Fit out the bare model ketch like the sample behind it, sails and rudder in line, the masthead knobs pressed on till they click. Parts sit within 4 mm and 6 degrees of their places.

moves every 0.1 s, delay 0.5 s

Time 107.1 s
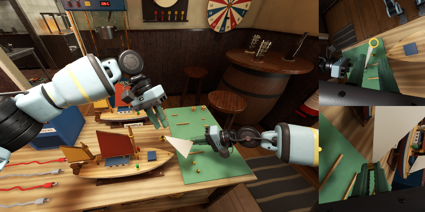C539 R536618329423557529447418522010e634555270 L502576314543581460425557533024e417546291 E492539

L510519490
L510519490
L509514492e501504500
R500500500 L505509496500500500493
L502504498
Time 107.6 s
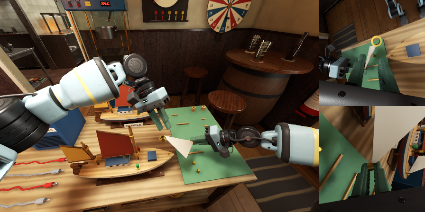C539 R536618329423558529447418523010e634555270 L504578314544580459424558531024e418547292 E492539

L501502499500500500493
L501501500500500500493
hold
L500500500500500500497
hold
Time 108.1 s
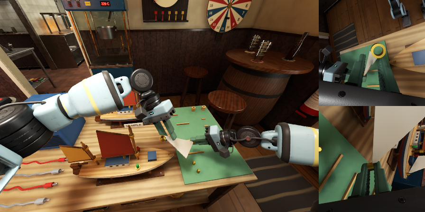C539 R536618329423558529447418523010e634555270 L509586310545579459424558530023e419551292 E492539

L500500500500500500497
L500500500
hold
hold
R500500500500500500513
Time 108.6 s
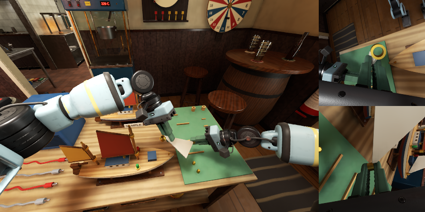C539 R536618329423558529447418523010e634555270 L509587310545579459424558530004e419552292 E492539

L500500500500500500504
hold
hold
R504497499
R511492496
R515491490503496497500
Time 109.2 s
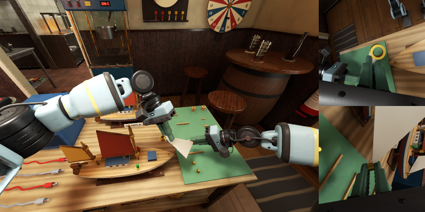C539 R536618329423558529447418523018e634555270 L509587310545579459425558530002e419552292 E492539

R514495485509488491500
R509502482514482486505 L497496500501502501500
R503509481517478482500 L493488500503506503500
R500513481519476480500 L488478500506512505500
R500514481520476480500 L484470499509518506500
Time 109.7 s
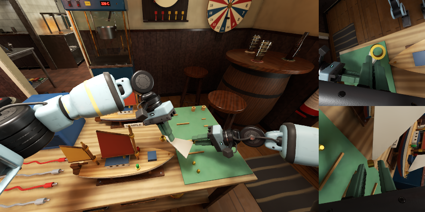C539 R539616328424558528446418522023e635554268 L509587309545579459425558530002e419552292 E492539

R500515481519476480500e497496507 L481470499511521508500
R499517482519476480500 L479476500511522509500
R499520483519476480500 L478486501511523508500
R500525483519476480500 L479494501511522508500
R500524485517478483500 L480499501511522508500e499481497
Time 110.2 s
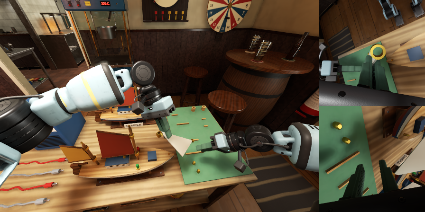C539 R542619318434572521425438475028e637553264 L506580309536584459426552543002e420547292 E492539

R500520488514483486500 L479501502512523509500e497475495
R500513493510489491500 L479503502512523509500e494473493
R500506497504495496500 L478505502512524509500e493475493
L480506503511522508500e493483494
L485504503509517506500e493491496
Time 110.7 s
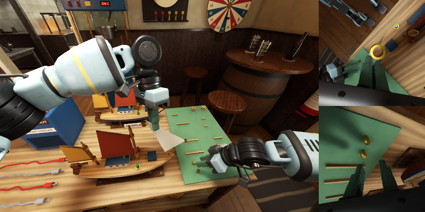C539 R542630308452585524433483428028e635554268 L494572310507595469446530579002e423535292 E492539

L490504501506511504500e495497498
Le498498499
L499500500
L500499501500500500500
L500500500
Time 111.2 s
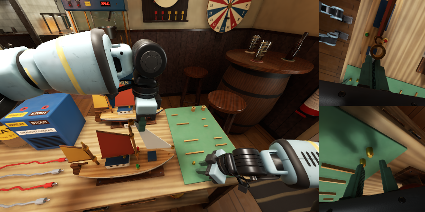C539 R542634305458587527443498418028e633556271 L483574311483598492481504598002e420523289 E492539

R500503500 L501503500500500500490
R500509500 L501508500
R500514499 L500512500
R500515499 L500512500
R500513500501500500500 L500512500
R501509500 L500512500
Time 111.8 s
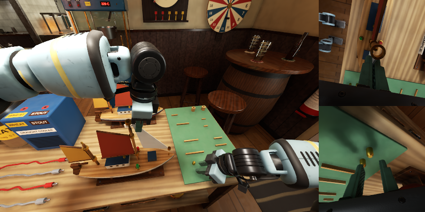C539 R542635305458587527443498418028e633556271 L481575311480598497488500599002e419522288 E492539

R500505500500500500472 L500511500
R500503500 L500510500
L500509500
L500508500
L500506500
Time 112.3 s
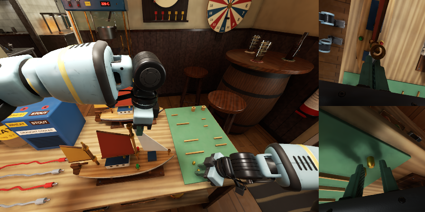C539 R542641305458586528443499418028e632559272 L482580311480598497488500599002e419526289 E492539

hold
hold
hold
L501500500500500500513
hold
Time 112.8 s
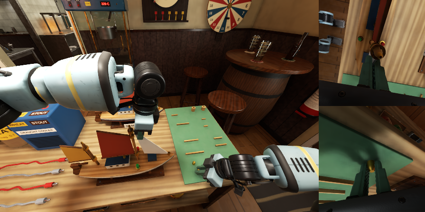C539 R542642305458586528443499418013e632560272 L482585311480598497488500599002e419529290 E492539

L500500500
hold
R500495500 L501495500
R500486500 L503485500e503488498
R498476500 L505476500
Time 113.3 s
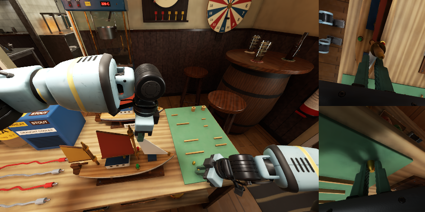C539 R542642305458586528443499418012e632560272 L482586311480598497488500599015e419529290 E492539

R495471500 L506470500
R491465500500499500500 L505471491
R487458500e498483506 L504476476e499482495
R484452500500499500500 L496483464500500500519e491478490
R482449500500499500500 L484486460
R482448500 L469492466
